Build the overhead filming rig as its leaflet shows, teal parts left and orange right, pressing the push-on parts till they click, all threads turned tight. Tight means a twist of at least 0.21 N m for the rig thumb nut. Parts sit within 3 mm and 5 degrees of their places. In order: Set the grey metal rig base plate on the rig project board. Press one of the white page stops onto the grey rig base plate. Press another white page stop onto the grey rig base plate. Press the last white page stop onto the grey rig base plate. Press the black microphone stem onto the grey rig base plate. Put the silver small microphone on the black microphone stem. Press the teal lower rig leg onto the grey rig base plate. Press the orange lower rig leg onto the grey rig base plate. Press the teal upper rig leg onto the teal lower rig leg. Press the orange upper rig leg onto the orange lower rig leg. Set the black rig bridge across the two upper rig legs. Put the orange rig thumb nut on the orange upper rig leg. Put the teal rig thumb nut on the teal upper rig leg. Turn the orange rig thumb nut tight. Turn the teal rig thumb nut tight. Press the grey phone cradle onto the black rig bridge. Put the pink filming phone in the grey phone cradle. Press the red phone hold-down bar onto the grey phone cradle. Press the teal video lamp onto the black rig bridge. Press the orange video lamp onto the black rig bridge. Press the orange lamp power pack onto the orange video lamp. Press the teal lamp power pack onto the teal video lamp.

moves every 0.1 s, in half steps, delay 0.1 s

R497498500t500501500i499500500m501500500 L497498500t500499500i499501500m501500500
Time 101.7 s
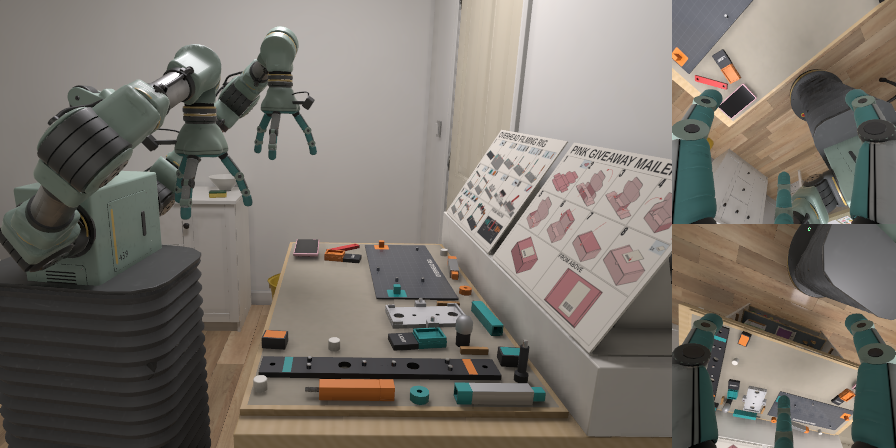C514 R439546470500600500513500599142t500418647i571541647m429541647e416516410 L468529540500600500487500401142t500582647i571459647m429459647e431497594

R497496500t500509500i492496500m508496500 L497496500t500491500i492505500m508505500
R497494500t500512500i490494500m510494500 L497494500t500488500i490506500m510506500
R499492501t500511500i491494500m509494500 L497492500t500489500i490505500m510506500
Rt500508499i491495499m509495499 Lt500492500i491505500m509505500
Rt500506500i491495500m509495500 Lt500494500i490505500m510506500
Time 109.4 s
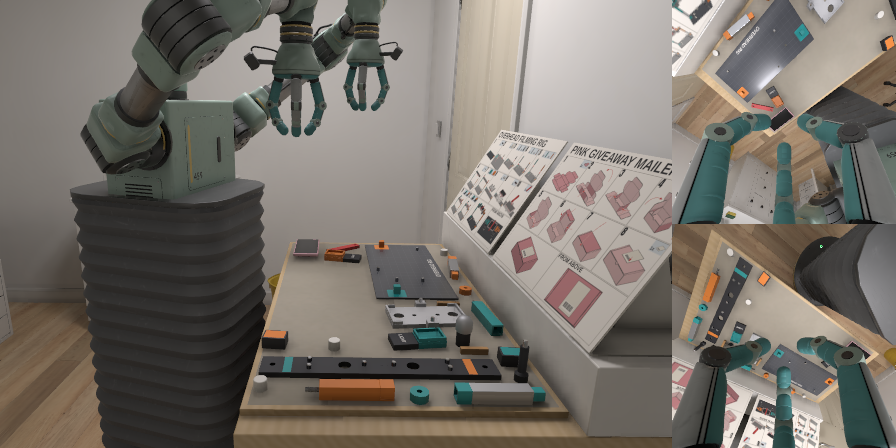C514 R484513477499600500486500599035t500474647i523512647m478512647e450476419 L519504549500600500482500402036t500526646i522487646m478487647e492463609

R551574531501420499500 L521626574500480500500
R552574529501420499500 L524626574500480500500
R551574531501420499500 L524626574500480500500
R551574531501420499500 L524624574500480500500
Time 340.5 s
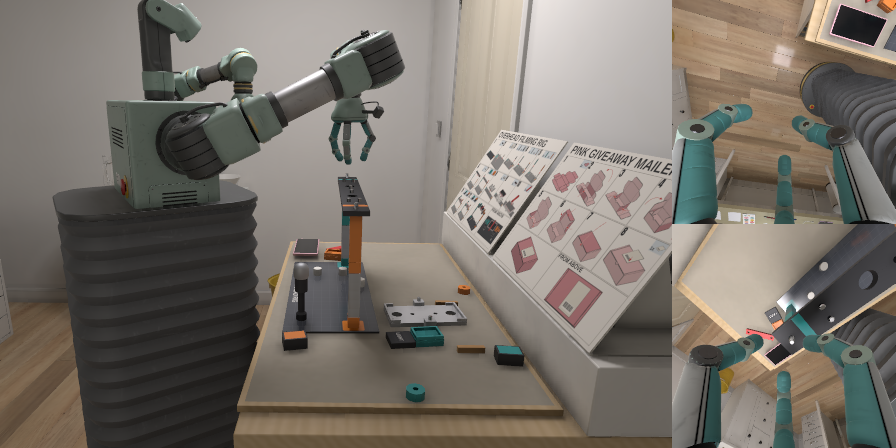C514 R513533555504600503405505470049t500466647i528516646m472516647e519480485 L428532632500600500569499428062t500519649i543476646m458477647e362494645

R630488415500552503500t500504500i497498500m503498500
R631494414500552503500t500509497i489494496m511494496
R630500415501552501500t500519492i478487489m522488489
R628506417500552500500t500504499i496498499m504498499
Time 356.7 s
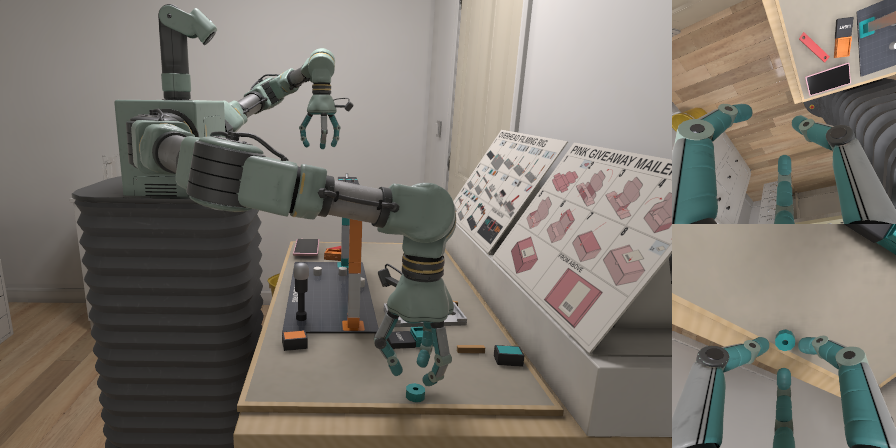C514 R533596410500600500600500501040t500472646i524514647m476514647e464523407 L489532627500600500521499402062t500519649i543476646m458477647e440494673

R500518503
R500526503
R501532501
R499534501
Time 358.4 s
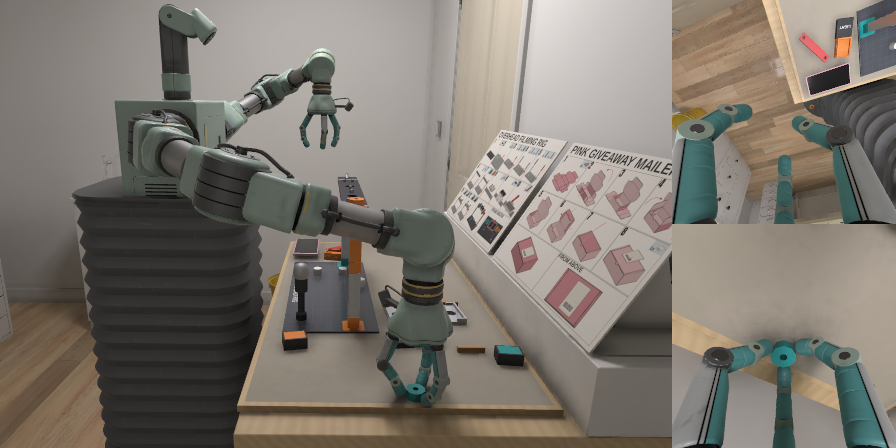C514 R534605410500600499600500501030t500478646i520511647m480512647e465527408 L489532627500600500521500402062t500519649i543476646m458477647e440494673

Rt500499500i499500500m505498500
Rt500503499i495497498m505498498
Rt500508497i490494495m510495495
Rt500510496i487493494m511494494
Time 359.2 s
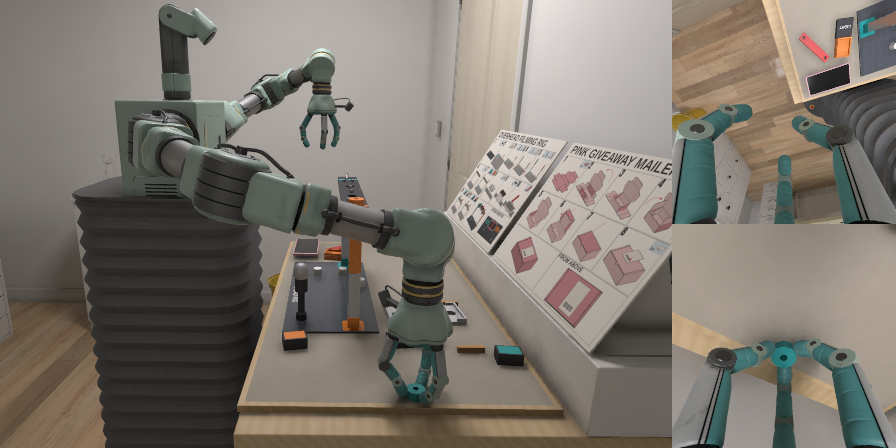C514 R534605410500600499600500501024t500480646i517510646m483510646e465527408 L489532627500600500521500402062t500519649i543476646m458477647e440494673

hold
hold
R499488501
R497478503
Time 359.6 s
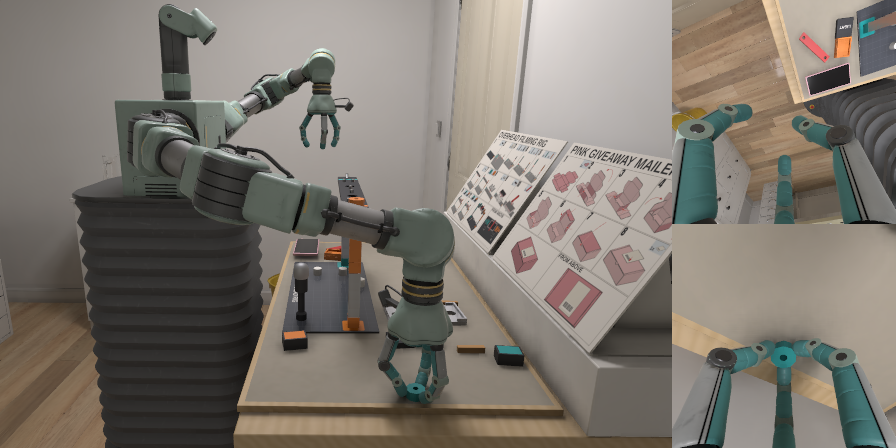C514 R534605410500600499600500501024t500480646i517510646m483510646e465527408 L489532627500600500521500402062t500519649i543476646m458477647e440494673

R496454510500498500500
R494430521500496500500
R492404539500492500500t500508496i491494495m508494496
R488384554500488500500i490494495
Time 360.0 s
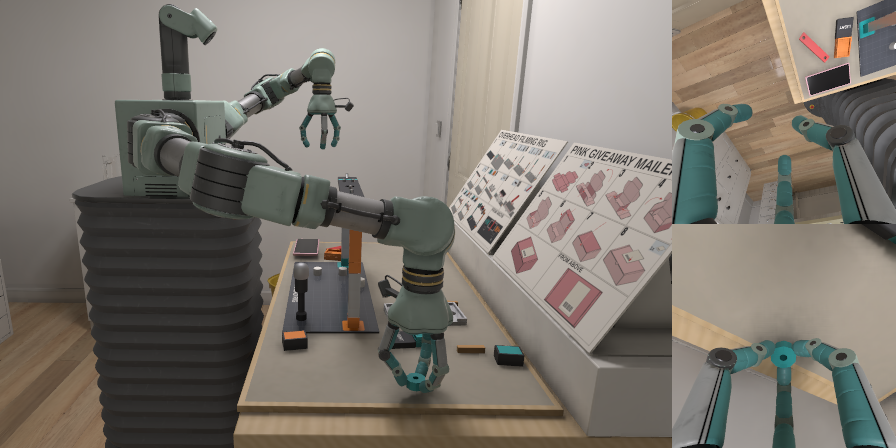C514 R534600411500600500600500502024t500480646i517510646m483510646e465524408 L489532627500600500521500402062t500519649i543476646m458477647e440494673

R484372567500484500500t500509496
R483366574500482500500e502432504
R483364577500482500500t500510496i489492494m510493495
R485364578501482501500t500511496i488491494m511492495
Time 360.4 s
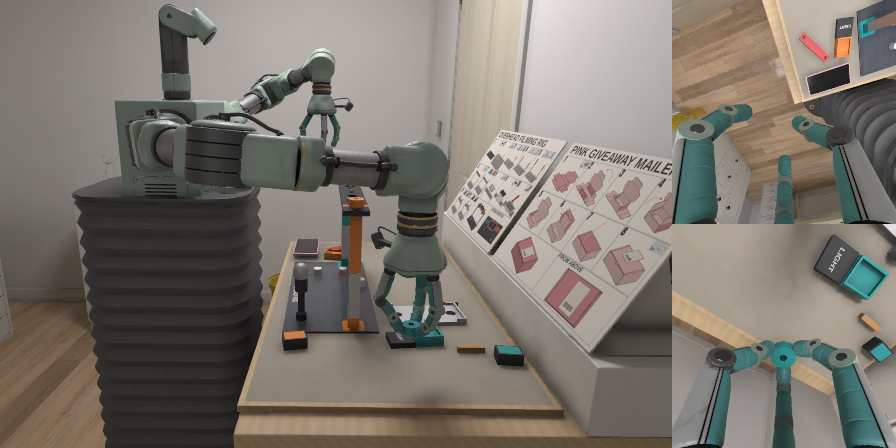C514 R532580421501600500600499510024t500480646i517510646m483510646e463515406 L489532627500600500521500402062t500519649i543476646m458477647e440494673

R483364580500482503500
R483364580500480503500
R482364579500480500500t500511495i488492494
R482364579500482500500
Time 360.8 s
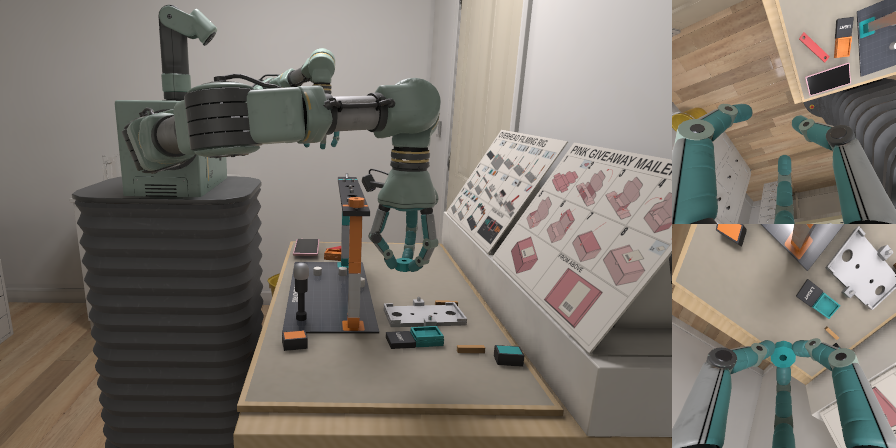C514 R530558434500600500598500520023t500480646i517510646m483509646e464504409 L489532627500600500521500402062t500519649i543476646m458477647e440494673

R482366579500482500500
R482370581501482501500
R481388591501482501500
R479410606501482501500
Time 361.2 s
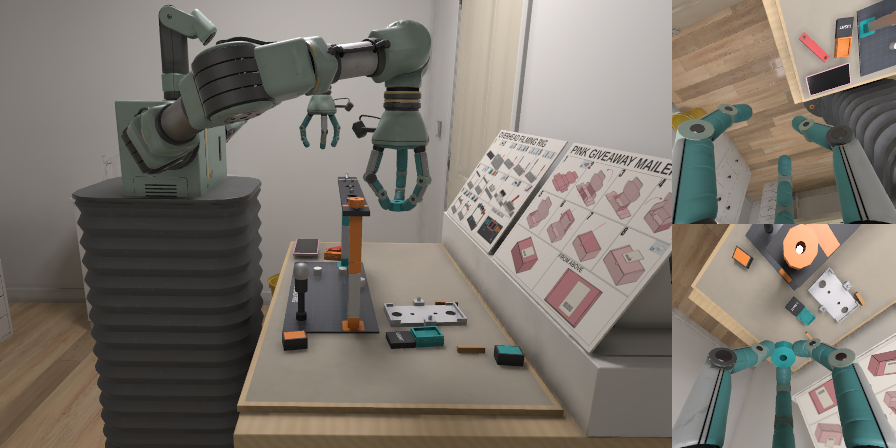C514 R528536447500600499595500530023t500480646i517510646m483509646e466492414 L489532627500600500521500402062t500519649i543476646m458477647e440494673

R477442623500482500500
R473468636500480500500
R469486646500480500500
R468494650500482500500
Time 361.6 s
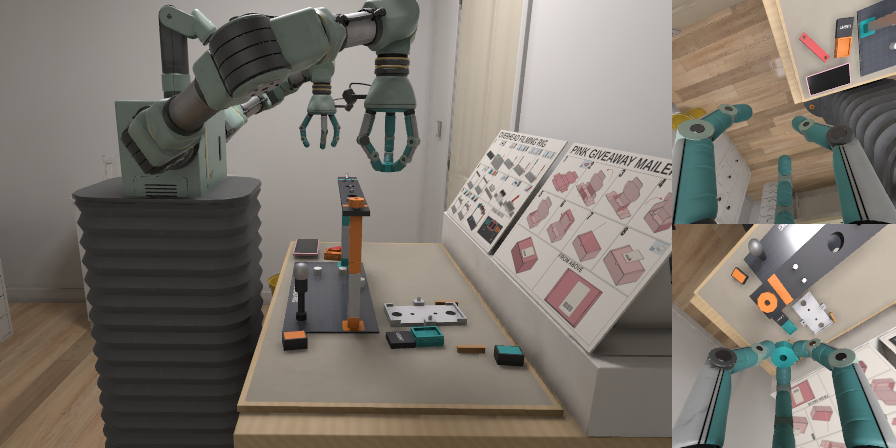C514 R524525466500600500592500540023t500480646i517510646m483509646e471484423 L489532627500600500521500402062t500519649i543476646m458477647e440494673

R468498653501482501500e557486583
R469498651501482501500
R469500651501482501500
R469500651503482500500e559502604
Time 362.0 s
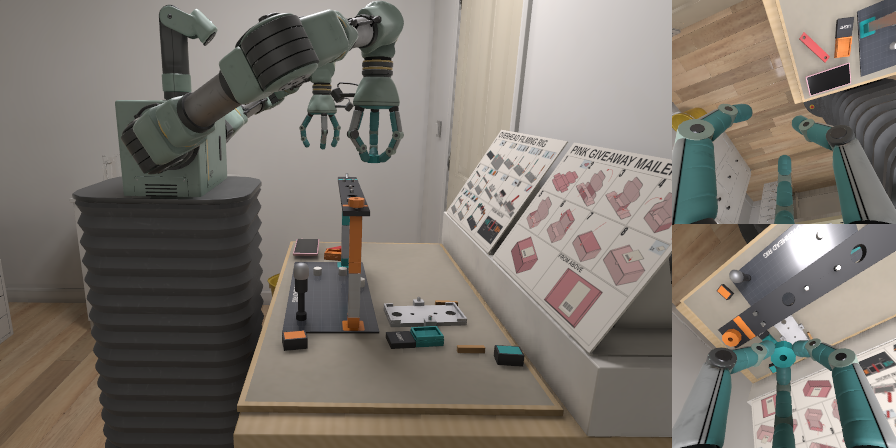C514 R520524491500600499587501550023t500480646i517510646m483509646e480481435 L489532627500600500521500402062t500519649i543476646m458477647e440494673

R469506651501482499500i489491494m511492494e568530612
R468510650500480500500e571550623
R469514648501480501500e566556632
R469518648501482501500e554554637
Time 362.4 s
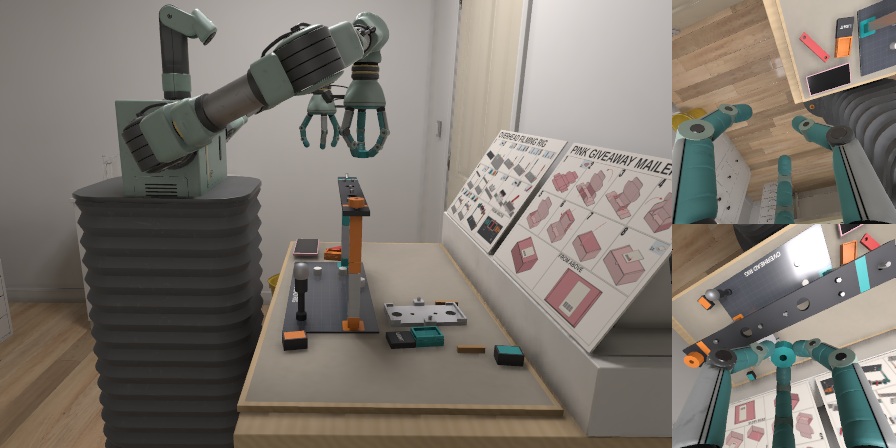C514 R516525516500600499581501559023t500480646i517510646m483509646e491484453 L489532627500600499521499402062t500519649i543476646m458477647e440494673

R469520648503482500500e540542640
R470522644503482500500e528538640
R473524627501484499500e516532621
R476528603501488499500e510530602
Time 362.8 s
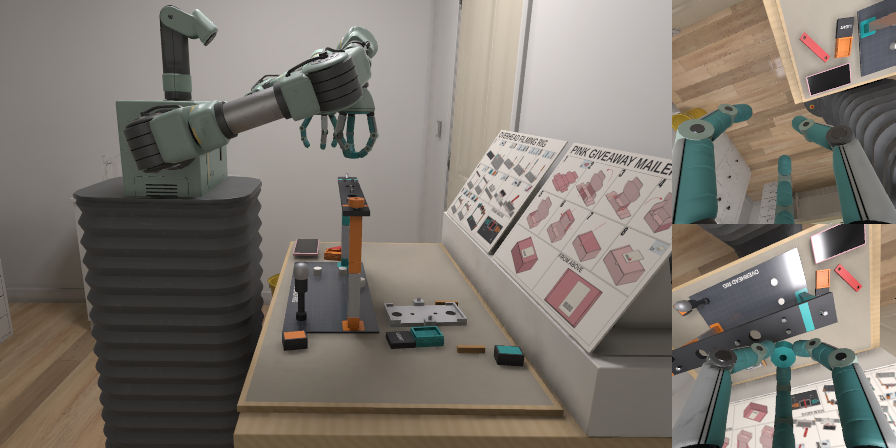C514 R511529541499600499574501567023t500480646i517509646m483509646e499491476 L489532627500600499521499402062t500519649i543476646m458477647e440494673

R483528566501492499500e507530569
R489522536
R495514512
R496506502
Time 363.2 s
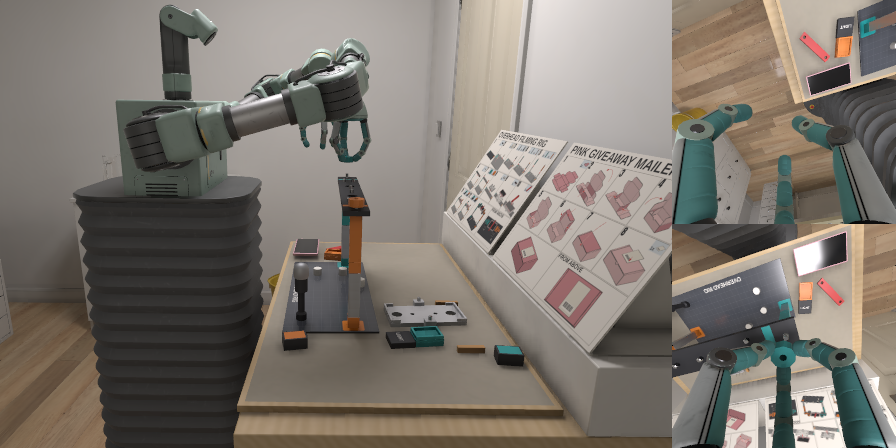C514 R509533555500600499571501571023t500480646i517509646m483509646e500496489 L489532627500600499521499402062t500519649i543476646m458477647e440494673

hold
hold
hold
R499508499
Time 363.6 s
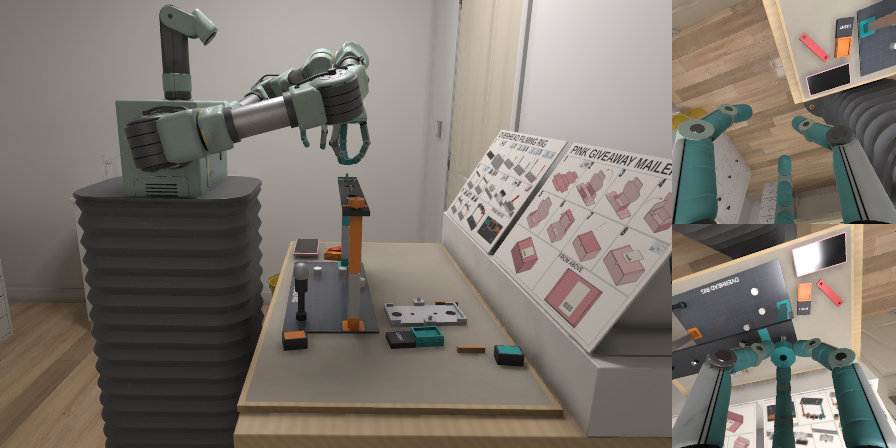C514 R509535556500600500570500571023t500480646i517509646m483509646e500497489 L489532627500600499521499402062t500519649i543476646m458477647e440494673

R499518499499500501500
R498528496e507534507
R497528497e507538504
R497524497i489491494m510491495e507538504
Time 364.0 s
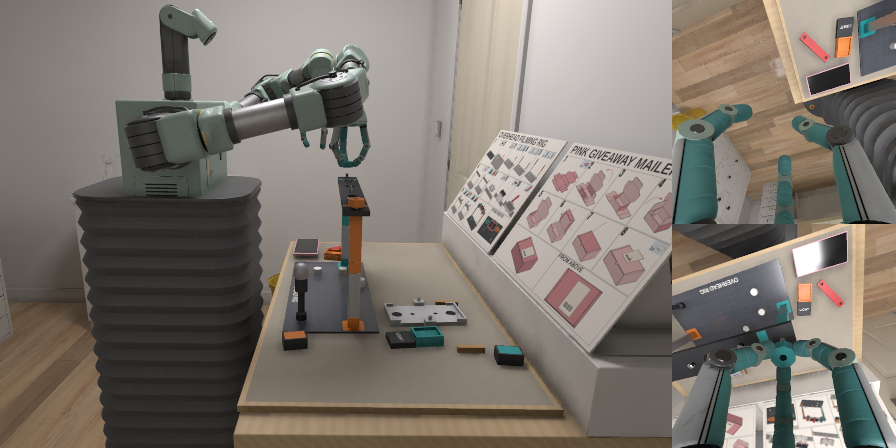C514 R509537556499600499570501571023t500480646i517509646m483509646e501499489 L489532627500600499521499402062t500519649i543476646m458477647e440494673

R497518497e504526504
R497514497
R497512497
R497506497
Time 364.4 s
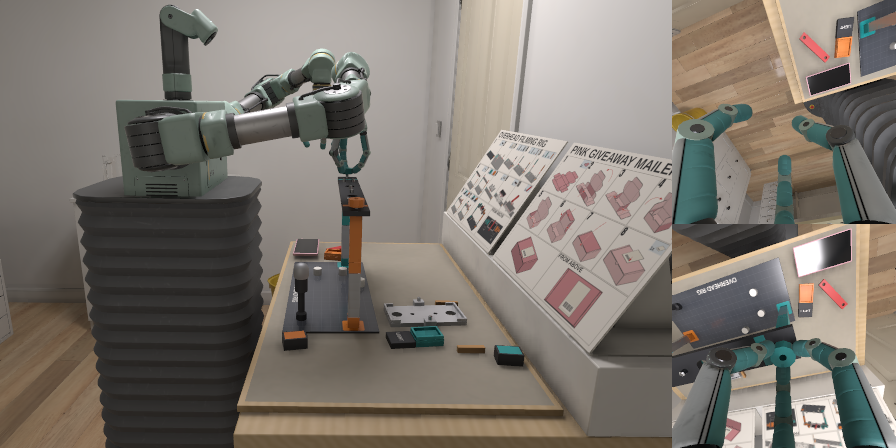C514 R509541556499600499570501571023t500480646i517509646m483509646e502504490 L489532627500600499521499402062t500519649i543476646m458477647e440494673

R497502497
hold
hold
hold
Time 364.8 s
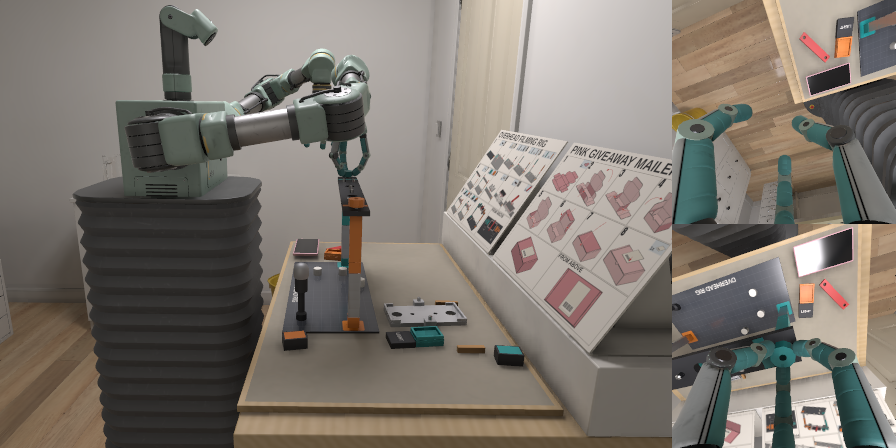C514 R509542556499600499570501571023t500480646i517509646m483509646e502505490 L489532627500600499521499402062t500519649i543476646m458477647e440494673

hold
hold
hold
R497496494
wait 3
R497496497t500509496i492493496m508494496
Rt500503499i497498499m503498499
Rt500499500i501500500m499500500
Rt500498500i502501500m498501500
R497490497t500497500i503501500m497501500
R497480497t500496500i503502500m496502500
R497458497t500495500i505503500m495503500
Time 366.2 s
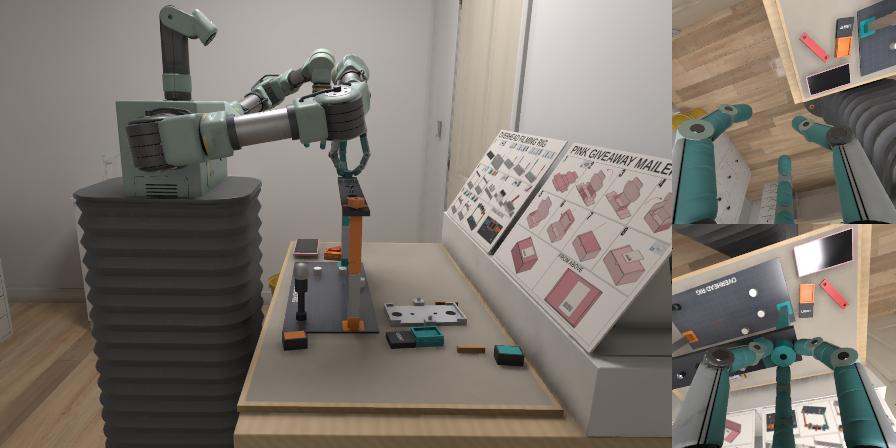C514 R509542556499600499570501571029t500477647i520511647m480510647e502505489 L489532627500600499521499402062t500519649i543476646m458477647e440494673

R497438497m496503500
R497418497
R496410499i501501500
R496420499
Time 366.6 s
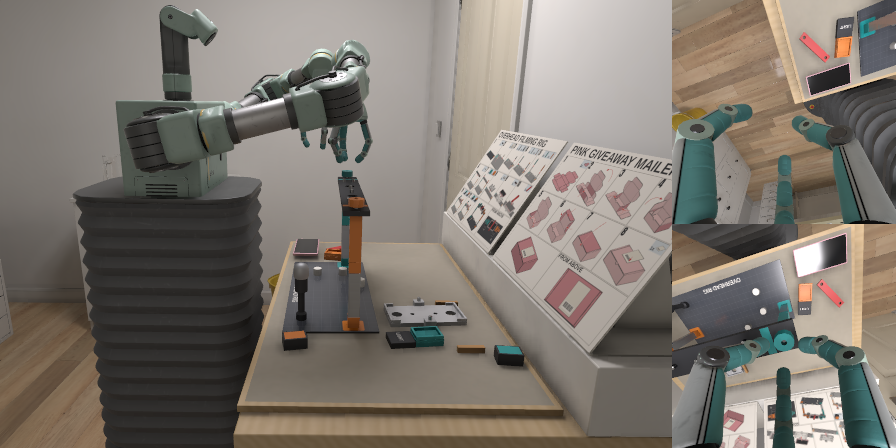C514 R509532556499600499570501571039t500472647i524513647m476513647e500498490 L489532627500600499521499402062t500519649i543476646m458477647e440494673

R496440499
R497464497
hold
hold
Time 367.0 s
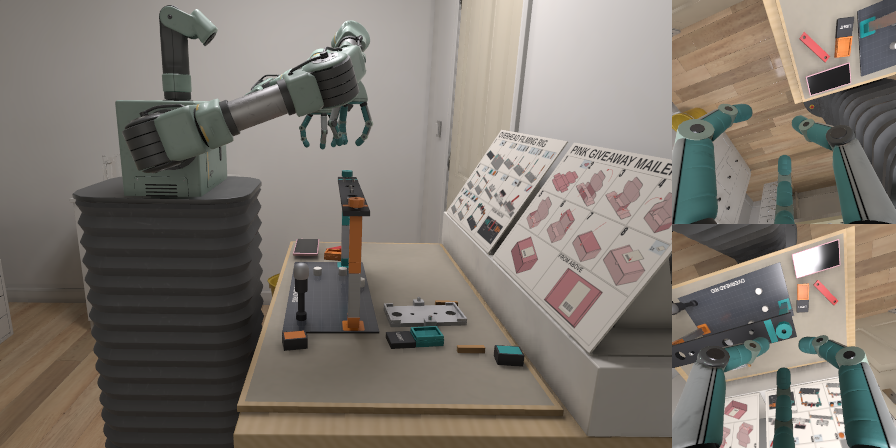C514 R508523556499600499570501571039t500472647i524514647m476513647e498489491 L489532627500600499521499402062t500519649i543476646m458477647e440494673

hold
hold
B500500499
B500500490
B500500474
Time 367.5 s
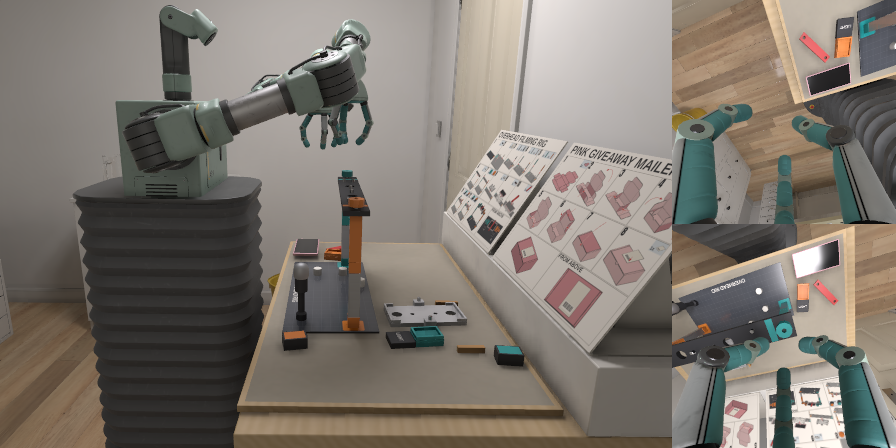C514 R509522555499600499571501571039t500472647i524514647m476513647e497488491 L490532627500600499521499402062t500519649i543476646m458477647e440494673

B500500457
B500499444
B500499437
B500499438
